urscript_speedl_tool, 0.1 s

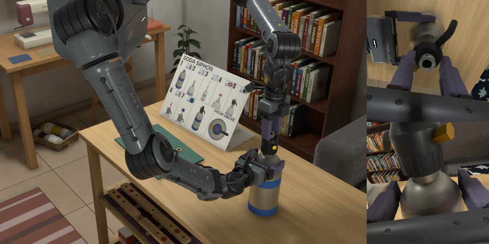R 274 864 1230, 67 7 74, 74 0 -67, 90. L 274 763 1230, 0 100 0, 75 0 66, 40. Base. Camera 1847, 0 51 86, 100 0 0

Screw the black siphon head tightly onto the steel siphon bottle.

speedl(in_tool([0.000, 0.000, 0.000, 0.00, 0.00, 0.00]), a=5) # right
rq_move(36) # right
speedl(in_tool([0.000, 0.000, 0.000, 0.00, 0.00, 0.00]), a=5) # left
rq_move(255) # left
set_base([0.000, 0.000, 0.00])
